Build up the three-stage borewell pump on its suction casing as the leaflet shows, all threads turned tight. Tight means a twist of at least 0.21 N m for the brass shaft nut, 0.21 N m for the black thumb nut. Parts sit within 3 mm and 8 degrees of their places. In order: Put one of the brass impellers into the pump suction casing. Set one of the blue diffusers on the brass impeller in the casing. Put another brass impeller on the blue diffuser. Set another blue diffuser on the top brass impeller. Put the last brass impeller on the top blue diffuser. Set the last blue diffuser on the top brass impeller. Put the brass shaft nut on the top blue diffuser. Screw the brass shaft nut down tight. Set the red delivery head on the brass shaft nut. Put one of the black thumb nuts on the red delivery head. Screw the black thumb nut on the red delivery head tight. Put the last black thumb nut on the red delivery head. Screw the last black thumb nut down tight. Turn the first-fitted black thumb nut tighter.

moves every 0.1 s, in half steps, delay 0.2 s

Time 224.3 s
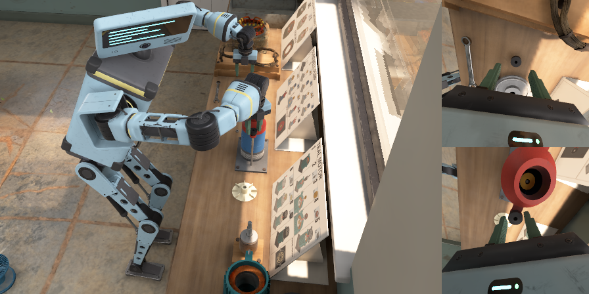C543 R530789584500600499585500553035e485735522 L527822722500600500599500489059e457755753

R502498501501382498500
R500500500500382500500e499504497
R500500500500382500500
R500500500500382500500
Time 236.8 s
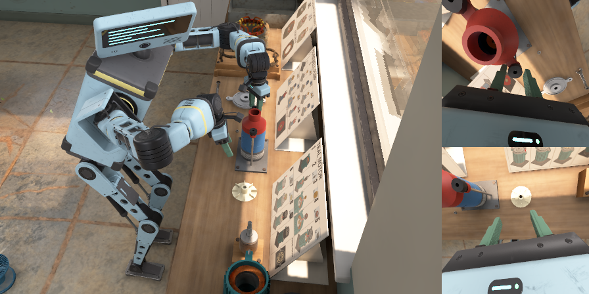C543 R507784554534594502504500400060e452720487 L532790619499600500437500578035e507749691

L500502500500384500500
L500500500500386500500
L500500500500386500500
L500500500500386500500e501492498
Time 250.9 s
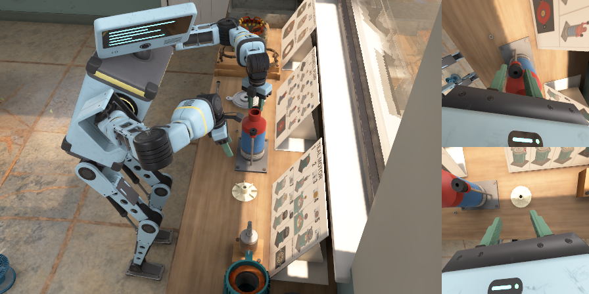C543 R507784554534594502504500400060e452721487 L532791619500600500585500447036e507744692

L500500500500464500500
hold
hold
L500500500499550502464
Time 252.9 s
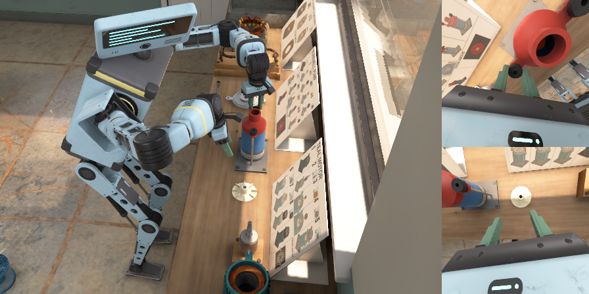C543 R507784554534594502504500400060e452721487 L532791619500600500403500475028e507746691

L499500502500614500500
L500500500500614500500
L500500500500614500500
L500500500500614500500
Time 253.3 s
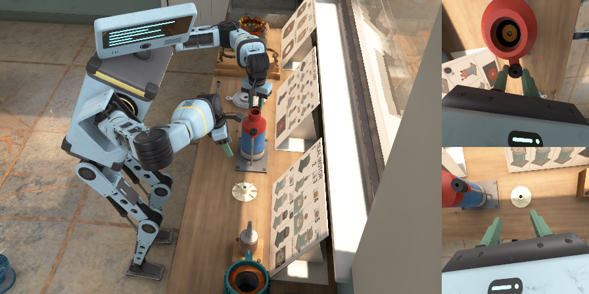C543 R507784554534594502504500400060e452721487 L532791619500600500418500557028e507747691

L499500502500616500500
L499500502500616500500e499496502
L500500500500614500500
L500502500500614500500
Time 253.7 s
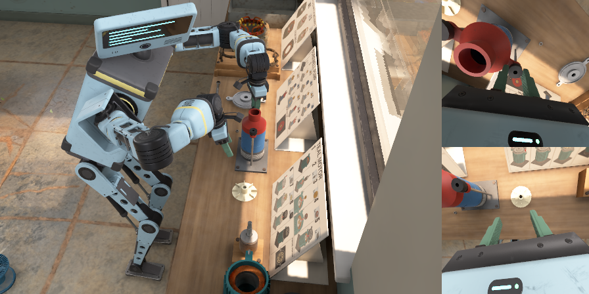C543 R507784554534594502504500400060e452721487 L532791619500600500489500599028e507748691

L500502500500614500500
L500502500500612500500
L500500500500580500500
L500500500500536500500
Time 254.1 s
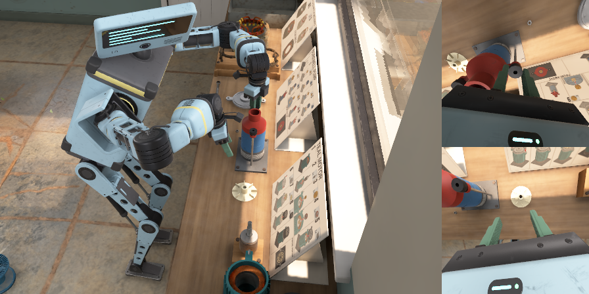C543 R507784554534594502504500400060e452721487 L532791619500600500568500574028e507748691

hold
hold
L500500500500450500510
L500500500500402500507
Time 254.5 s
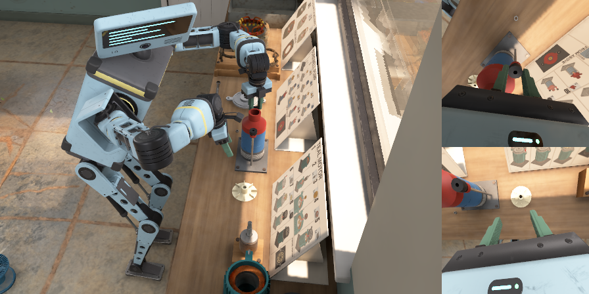C543 R507784554534594502504500400060e452721487 L532791619500600500590500544028e507748691

L500500500500384500500
L500500500500382500500e499492502
L500500500500382500500
L500500500500382500500
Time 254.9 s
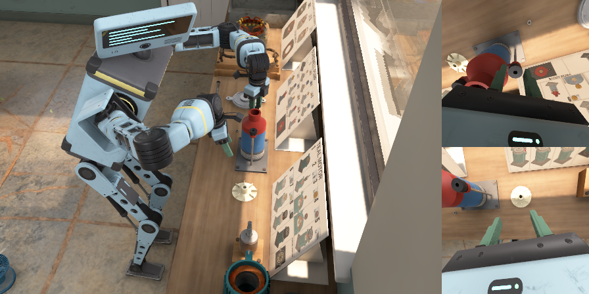C543 R507784554534594502504500400060e452721487 L532791619500600500551500586035e507748691

L500500500500382500500
L500500500500382500500
L500500500500384500500
L500500500500384500500
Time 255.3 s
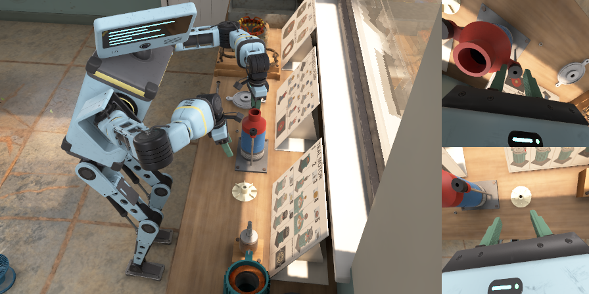C543 R507784554534594502504500400060e452721487 L532791619500600500466500594035e507747691

L500500500500382500500e499492502
L500500500500382500500
L500498500500382500500
L500500500500382500500
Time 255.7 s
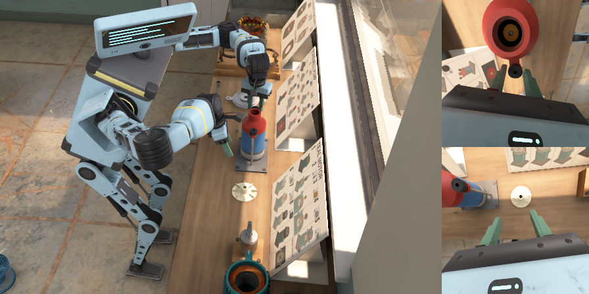C543 R507784554534594502504500400060e452721487 L532791619499600500406499534035e507747691

L500500500500382500500
L500500500500384500500
L500500500500384500500
L500500500502382501500e499492502
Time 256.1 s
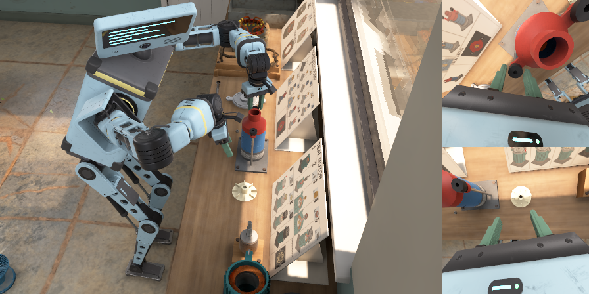C543 R507784554534594502504500400060e452721487 L532791619499600500414499449035e507746691

L500500500502382501500
L500500500500382500500
L498500499500382500500
L500500500500382500500
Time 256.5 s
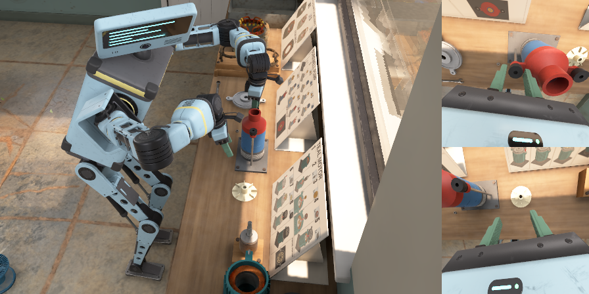C543 R507784554534594502504500400060e452721487 L532791619499600500484500401035e507745691

L500500500502384501500
L500500500502384501500e499488497
L500500500500382500500
L500498500500390500500
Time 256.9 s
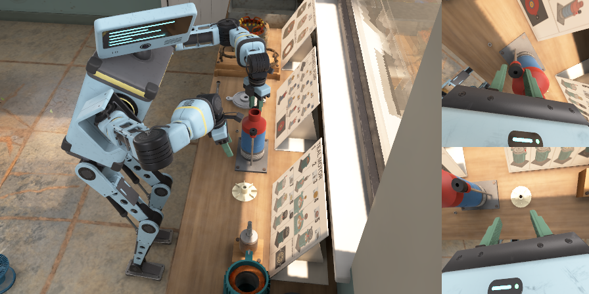C543 R507784554534594502504500400060e452721487 L532791619499600500566500425035e507745691

L499502502500432500500
L500500500500476500500
L500500500500496500500
hold
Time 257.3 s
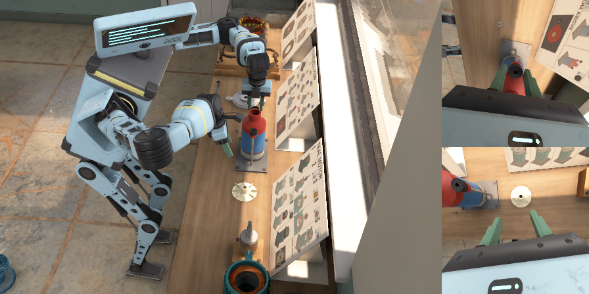C543 R507784554534594502504500400060e452720487 L532791619499600500599500488035e507743692

L500500500500500500465
hold
hold
hold
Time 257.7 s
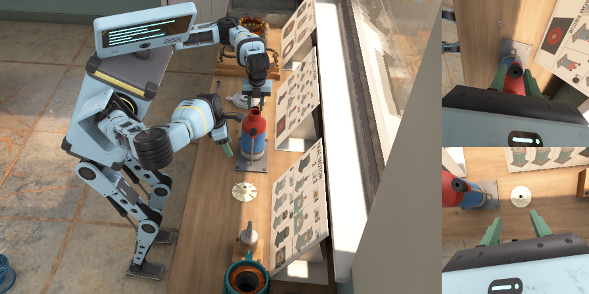C543 R507784554534594502504500400060e452720487 L532791619499600500599500490030e507743692

L500500500500508500500
L500500500500546500500
L500500500500588500500
L500500500500606500500
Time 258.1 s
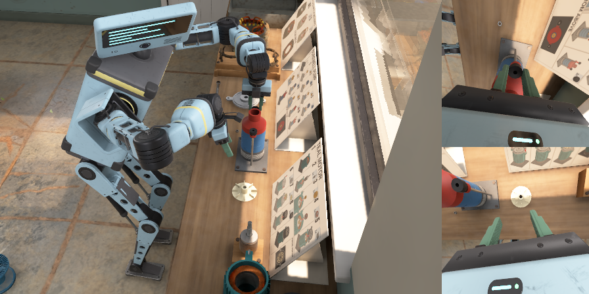C543 R507784554534594502504500400060e452720487 L532791619500600500599500483028e507743692

L498500499500608500500
L498500499500610500500
L498500499500610500500
L498500499500610500500
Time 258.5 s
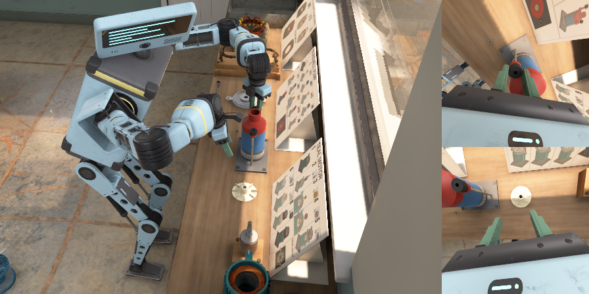C543 R507784554534594502504500400060e452720487 L532791619499600500559500419028e507745691

L498500499500610500500
L498500499500610500500
L497500501500610500500
L497500501500610500500
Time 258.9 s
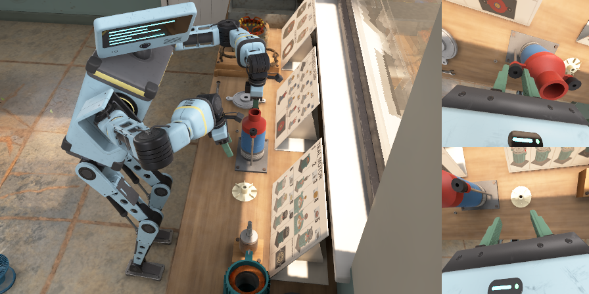C543 R507784554534594502504500400060e452720487 L532791619500600500480500402028e507746691

L499500502500610500500e500496500
L499500502499610502500
L499500502499610502500
L499500502499610502500
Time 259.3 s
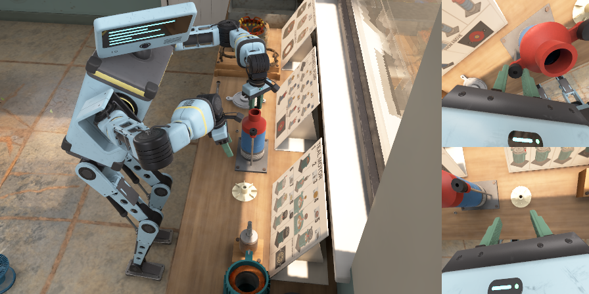C543 R507784554534594502504500400060e452720487 L532791619500600500415500448028e507746691

L499500502499606502500
L499500502499580502500
L499500502500550500500
L499500502500536500500
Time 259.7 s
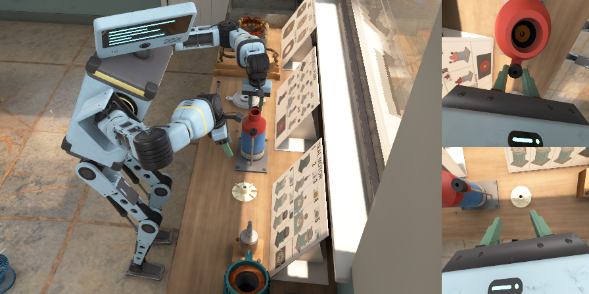C543 R507784554534594502504500400060e452720487 L532791619500600500403500523028e507747691

L499500502500534500500
L499500502500534500500
L499500502500534500500
L499500502500526500500
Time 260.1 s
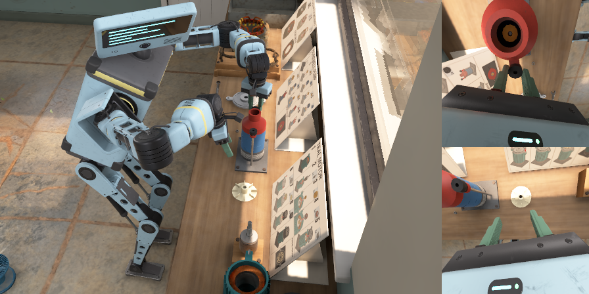C543 R507784554534594502504500400060e452720487 L532791619500600500413500550028e507747691

L499500502500516500500
L499500502500512500500
L499500502500512500500
L499500502500512500500
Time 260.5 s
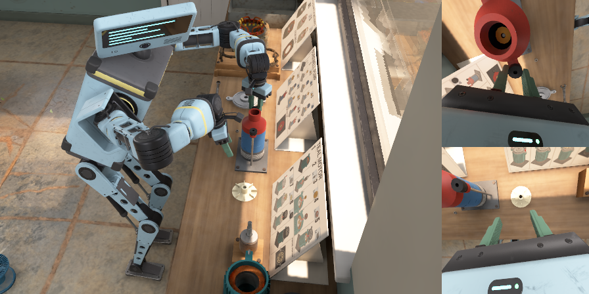C543 R507784554534594502504500400060e452720487 L532791619500600500423500564028e507747691

L499500502500510500500
L499500502500510500500
L499500502500512500500
L499500502500512500500
